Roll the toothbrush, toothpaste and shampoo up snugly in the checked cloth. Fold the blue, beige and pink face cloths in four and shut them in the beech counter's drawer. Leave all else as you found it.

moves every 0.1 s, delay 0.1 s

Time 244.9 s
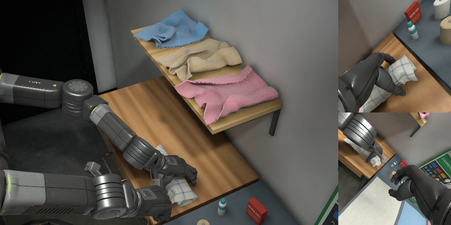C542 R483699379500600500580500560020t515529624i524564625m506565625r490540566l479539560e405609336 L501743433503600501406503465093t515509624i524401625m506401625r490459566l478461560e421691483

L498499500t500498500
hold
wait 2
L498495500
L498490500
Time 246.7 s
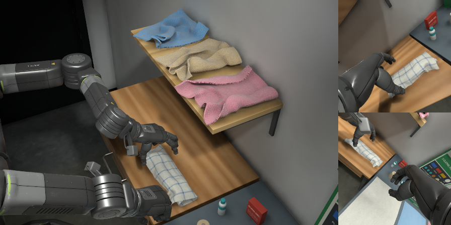C542 R483699379500600500580500560020t515529624i524564625m506565625r490540566l479539560e405609336 L486721448512599505408513462089t515505624i524401625m506401625r490459566l478461560e419681505

L479496525501499499500e490487527
L479496526501499499500e489493526
L482497523501499499500
L485498519501499499500
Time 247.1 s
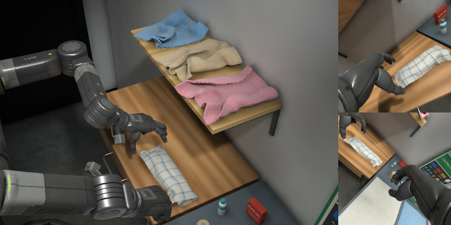C542 R483699379500600500580500560020t515529624i524564625m506565625r490540566l479539560e405609336 L478719459515599506409516461089t515505624i524401625m506401625r490459566l478461560e415677517

L489498514
L493499509
L496499504
hold
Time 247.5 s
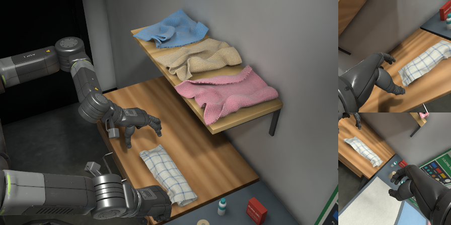C542 R483699379500600500580500560020t515529624i524564625m506565625r490540566l479539560e405609336 L474719464515599507410517460089t515505624i524401625m506401625r490459566l478461560e411677524

L499499501500500499500
hold
hold
L502499499500499501500t500502500i500498500m500498500
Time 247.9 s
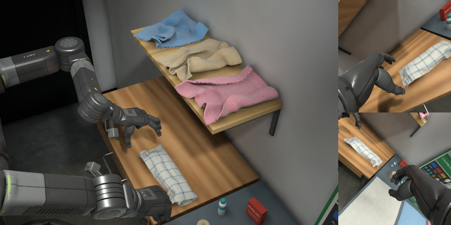C542 R483699379500600500580500560020t515529624i524564625m506565625r490540566l479539560e405609336 L474719464516598507410518460089t515505624i524401625m506401625r490459566l478461560e411677524

L505500498499499502500t500503500i500497500m500497500
L509502497499499502500t500503500i500497500
L513505496499499503500
L517508494498498504500
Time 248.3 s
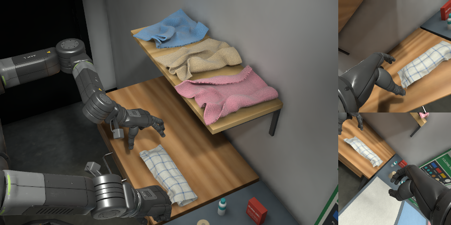C542 R483699379500600500580500560020t515529624i524564625m506565625r490540566l479539560e405609336 L477720463513599506410515459096t515509624i524398625m507398625r490459566l478461560e412678522

L518510494497498504500
L517512494498498504500
L515514495498499504500
L512516496498499503500e505506488
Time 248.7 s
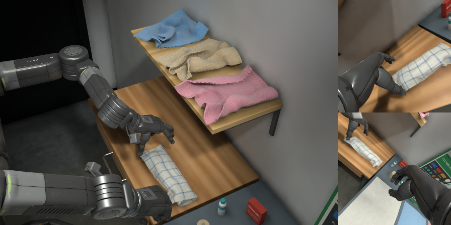C542 R483699379500600500580500560020t515529624i524564625m506565625r490540566l479539560e405609336 L485725460506600504411507456096t515509624i524397625m507398625r490459566l478461560e415680516

L509517497498500502500e504506490
L506519497499500502500
L504521498499500502500
L501519498
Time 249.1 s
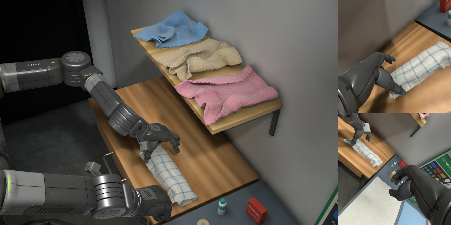C542 R483699379500600500580500560020t515529624i524564625m506565625r490540566l479539560e405609336 L489734459501600501411502455096t515509624i524397625m507398625r490459566l478461560e417683511

L499515499
L498510500
L498506500
hold
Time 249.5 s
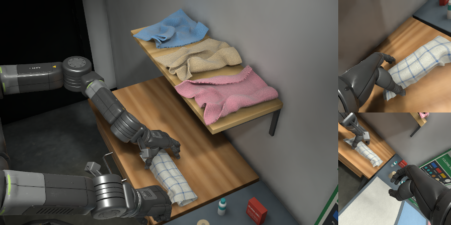C542 R483699379500600500580500560020t515529624i524564625m506565625r490540566l479539560e405609336 L489740458501600501410501456096t515509624i524397625m507398625r490459566l478461560e417688510

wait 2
L499499501
L498500501
L498501501
L498502500
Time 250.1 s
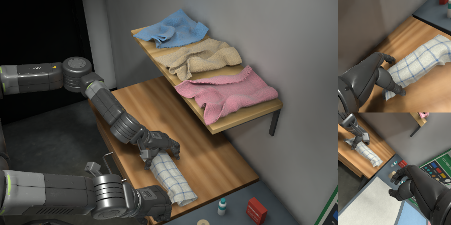C542 R483699379500600500580500560020t515529624i524564625m506565625r490540566l479539560e405609336 L489741458501600501410502456096t515509624i524397625m507398625r490459566l478461560e417688510

L499503500
L499502500
hold
hold
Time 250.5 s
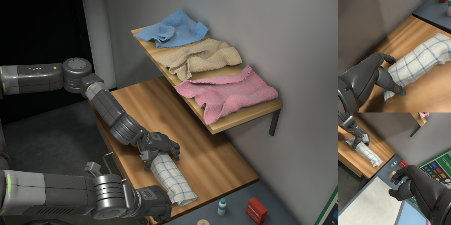C542 R483699379500600500580500560020t515529624i524564625m506565625r490540566l479539560e405609336 L489742458501600501410502455096t515509624i524397625m507398625r490459566l478461560e417689510

Lt500497500i500503500m500503500
Lt500491500i500508500m500508500
Lt500488500i500512500m500512500
Lt500488500i500511500m500512500
Lt500488500i500511500m500512500
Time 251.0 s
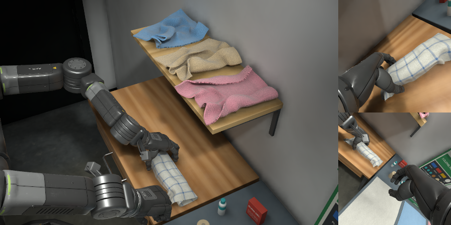C542 R483699379500600500580500560020t515529624i524564625m506565625r490540566l479539560e405609336 L488742458501600501410502456076t515499624i524408626m506408625r490459566l478461560e417689510

Lt500489500i500511500m500511500
Lt500495500i500501500m500501500r500500499l500500499
Lt500491500i500503500m500503500r500500497l501500497
Lt500490499i499503499m500504499
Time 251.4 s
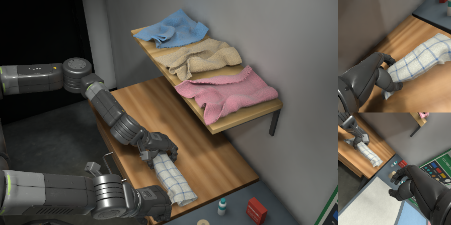C542 R483699379500600500580500560020t515529624i524564625m506565625r490540566l479539560e405609336 L488742458501600501410502456057t515489624i524417626m506416625r490459566l478461559e417689510

Lr500500497
Lt501492499i500504500m500506499r500500497l501500497
Li500505500
Li500504500r500500497
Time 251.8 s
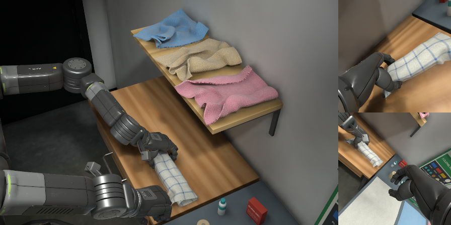C542 R483699379500600500580500560020t515529624i524564625m506565625r490540566l479539560e405609336 L489742458501600501410502456049t515483624i524419625m506420625r490460562l479461556e417689510

Lt500495500r500500497l500500498
Lt500496500i500503500m500503500r500499498l500499499
Lt500497500i500502500m500502500
Lt500498500r499499501l500499501
Lr499500502l500500502
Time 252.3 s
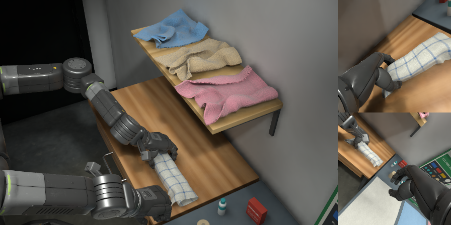C542 R483699379500600500580500560020t515529624i524564625m506565625r490540566l479539560e405609336 L489742458501600501410502455049t515484624i524419625m507420625r491459559l479460554e417689510

Lt500498500m500501500r500500503
Lt500499500i500501500l500501502
Lr500500502l500501502
hold
Lr500501502
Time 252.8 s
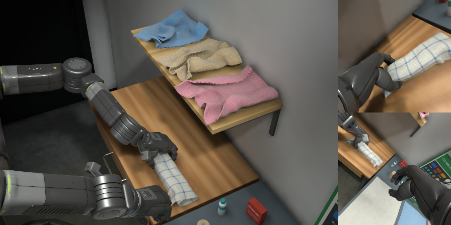C542 R483699379500600500580500560020t515529624i524564625m506565625r490540566l479539560e405609336 L489742458501600501410502455050t515485625i524419625m507420625r490459563l478461557e417689510

Ll501500501
hold
hold
Ll500500501
Lt500499500
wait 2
Lt500501500i500499500m500499500r500500501
Lt500508501i500493501m500493501
Lt500515500i500486500m500485500r500500501l500500501
Lt500517500i500486500m500485500r500500501
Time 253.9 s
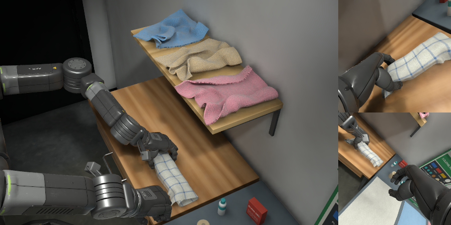C542 R483699379500600500580500560020t515529624i524564625m506565625r490540566l479539560e405609336 L489742458501600501410502455058t515489625i524415626m507416626r490460565l479461559e417689510

Lt500514499
Lt500506500
Lt500501500
Lt500499500m500499500
hold
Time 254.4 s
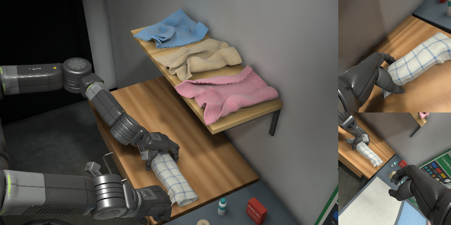C542 R483699379500600500580500560020t515529624i524564625m506565625r490540566l479539560e405609336 L488742458501600501410502456085t515503625i524404626m507403625r490460566l479461560e417689510

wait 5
L498498500
hold
hold
hold
L499495501
L499490501
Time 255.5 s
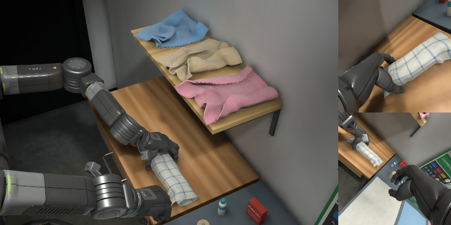C542 R483699379500600500580500560020t515529624i524564625m506565625r490540566l479539560e405609336 L488742458501600501410502455085t515503625i524404626m507403625r490460566l479461560e417689510

L499483500
L498478500e501487502
L496474501500500499500e500484504
L494471504500500498500e499484507
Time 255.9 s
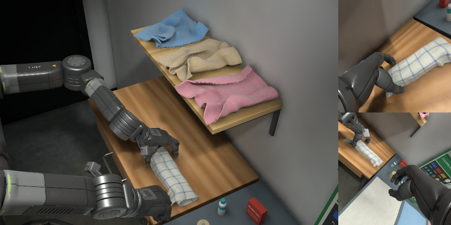C542 R483699379500600500580500560020t515529624i524564625m506565625r490540566l479539560e405609336 L488736458501600501410502456085t515503625i524404626m507403625r490460566l479461560e417686511

L489471509502501495500
L483473514504502492500
L478475519505502489500
L476477521505502488500
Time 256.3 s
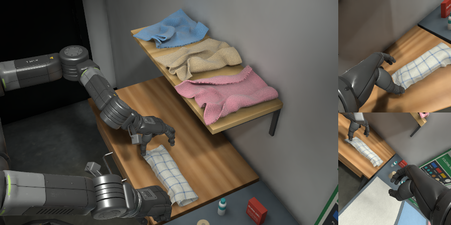C542 R483699379500600500580500560020t515529624i524564625m506565625r490540566l479539560e405609336 L484724462509600504410509457085t515503625i524404626m507403625r490460566l479461560e415680517

L477477521505502489500
L479478520505501490500e485486523
L480478520504501491500
L480478520504501491500
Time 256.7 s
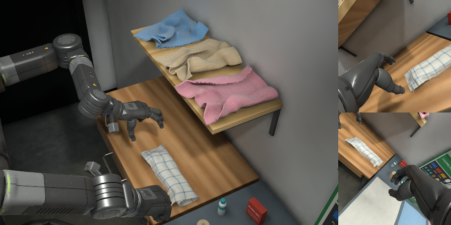C542 R483699379500600500580500560020t515529624i524564625m506565625r490540566l479539560e405609336 L476715471526596511412528461085t515503625i524404626m507403625r490460566l479461560e408675528

L480479520504501491500
L480480521504501491500
L480480521504501491500
L480480521504501491500e479489519
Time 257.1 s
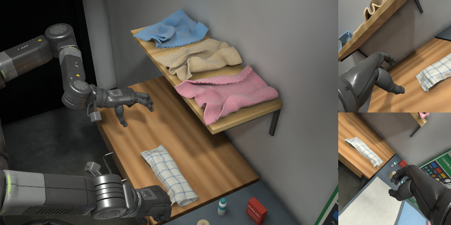C542 R483699379500600500580500560020t515529624i524564625m506565625r490540566l479539560e405609336 L468706479539591515417542464085t515503625i524404626m507403625r490460566l479461560e401671538

L480480522504501491500
L479481522504501492500
L479482523504500492500
L480482523504500492500
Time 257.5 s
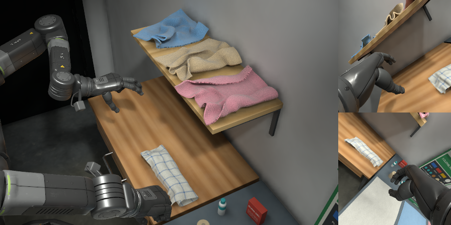C542 R483699379500600500580500560020t515529624i524564625m506565625r490540566l479539560e405609336 L460697489551584520422554468085t515503625i524404626m507403625r490460566l479461560e390668547

L481483524503501491500e467495519
L481483524503501491500
L483486521503500493500
L488490515502500495500
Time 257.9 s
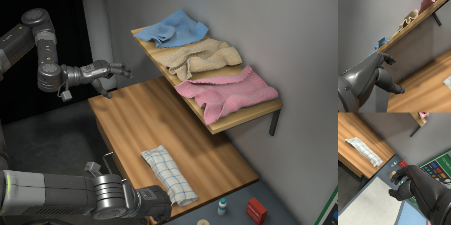C542 R483699379500600500580500560020t515529624i524564625m506565625r490540566l479539560e405609336 L452690499561575523430566472085t515503625i524404626m507403625r490460566l479461560e377666555

L494494508
hold
hold
hold
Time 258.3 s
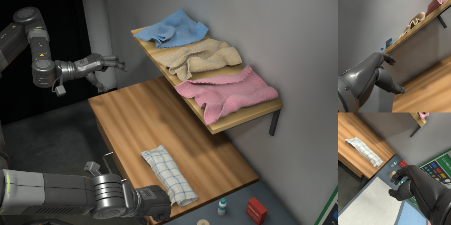C542 R483699379500600500580500560020t515529624i524564625m506565625r490540566l479539560e405609336 L449687503565572525433569473085t515503625i524404626m507403625r490460566l479461560e370667558

hold
hold
B496501500
B486505500
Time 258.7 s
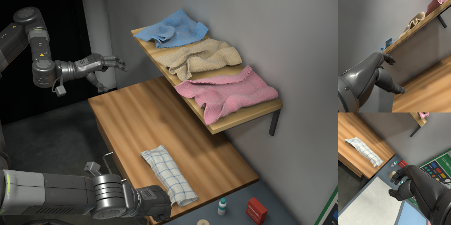C542 R483699379500600500580500560020t515529624i524564625m506565625r490540566l479539560e405609336 L449687503564572525433569473085t515503625i524404626m507403625r490460566l479461560e371667558

B471510500
B458515500
L492496500 B451518500
B449519500
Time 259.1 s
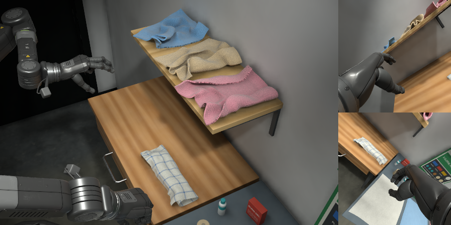C542 R468699378500600500580500560020t515529624i524564625m506565625r490540566l479539560e392609334 L435687501564572525433569473085t515503625i524404626m507403625r490460566l479461560e359667556

B451517500
B460514500
B473510500
B487505500
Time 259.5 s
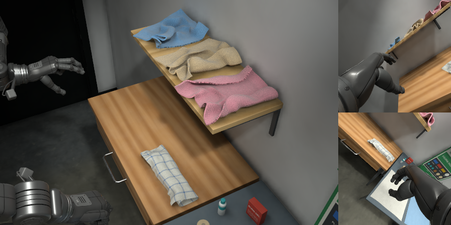C542 R446699375500600500580499560020t515529624i524564625m506565625r490540566l479539560e372609332 L413687499565572525433569473085t515503625i524404626m507403625r490460566l479461560e337667554

hold
hold
hold
hold
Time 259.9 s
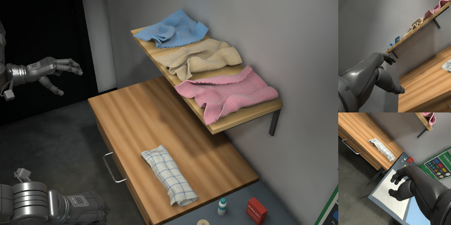C542 R446700375500600500580500560020t515529624i524564625m506565625r490540566l479539560e369609332 L413688499564573525433569473085t515503625i524404626m507403625r490460566l479461560e333667553

hold
hold
hold
hold
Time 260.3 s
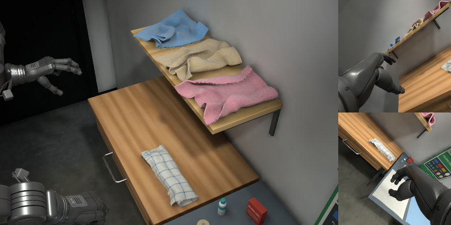C542 R445699375500600500580500560020t515529624i524564625m506565625r490540566l479539560e368609332 L412687499565572525433569473085t515503625i524404626m507403625r490460566l479461560e333667553

hold
hold
hold
R500500501
R501501501501499499500
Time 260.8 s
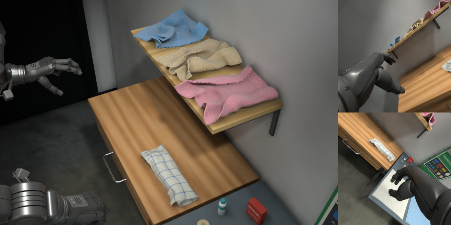C542 R446699375500600500580500560020t515529624i524564625m506565625r490540566l479539560e368609332 L412687499564572525433569473085t515503625i524404626m507403625r490460566l479461560e333667553

R502503502502498498500
R504505503504498497500
R505507504505498496500
R506509505505497495500
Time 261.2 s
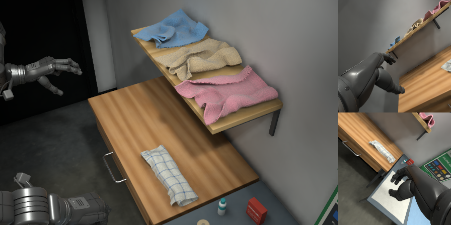C542 R447701376503600504579495561020t515529624i524564625m506565625r490540566l479539560e370612329 L412687499564572525433569473085t515503625i524404626m507403625r490460566l479461560e333667553

R507511506505497495500
R508513507506497494500
R508514509507497493500
R508516511508497492500
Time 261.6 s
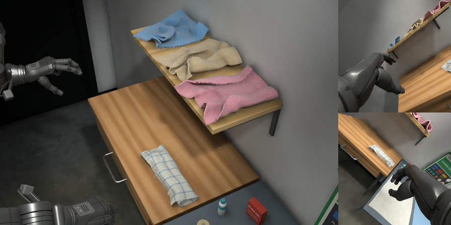C542 R451707379511599513575483564020t515529624i524564625m506565625r490540566l479539560e374620321 L412687499564572525433569473085t515503625i524404626m507403625r490460566l479461560e333667553

R509517512508497492500
R509519514508498491500
R509520516508499491500
R507521518508499491500e516548481
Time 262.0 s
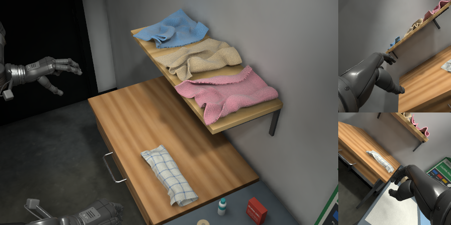C542 R456715385522594525569467564020t515529624i524564625m506565625r490540566l479539560e381634313 L412687499564572525433569473085t515503625i524404626m507403625r490460566l479461560e333667553

R506521520508500490500e515554482
R505522522508501490500e515556487
R503522524507502491500e516556494
R501522527507503492500e515558498
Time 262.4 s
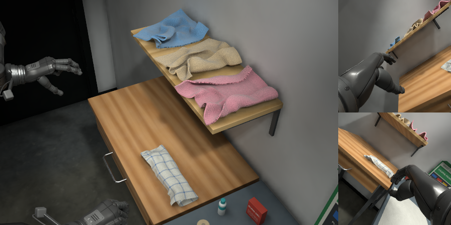C542 R459724394535587536564450558020t515529624i524564625m506565625r490540566l479539560e388655306 L412687499564572525433569473085t515503625i524404626m507403625r490460566l479461560e333667553

R499522529506504492500
R497521530505505493500
R494520532504505494500
R492519533504505495500e508559516
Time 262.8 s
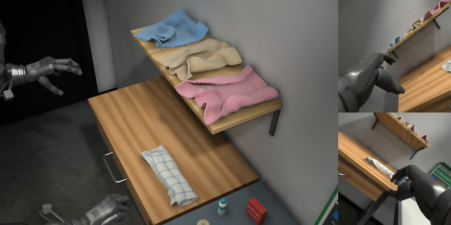C542 R459734407546579540561439550020t515529624i524564625m506565625r490540566l479539560e393681306 L412687499564572525433569473085t515503625i524404626m507403625r490460566l479461560e333667553

R489518534503506496500
R487515535502506497500
R484514536501505499500
R482511536500504499500
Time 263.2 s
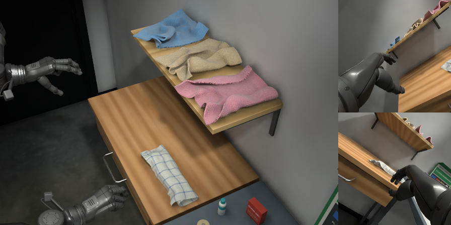C542 R455741421553575539562434542020t515529624i524564625m506565625r490540566l479539560e396705314 L412687499564572525433569473085t515503625i524404626m507403625r490460566l479461560e333667553

R480509535500504500500e499547533
R479507534499504501500e496544535
R478506533499503502500e496539536
R478502531498502501500e495532535
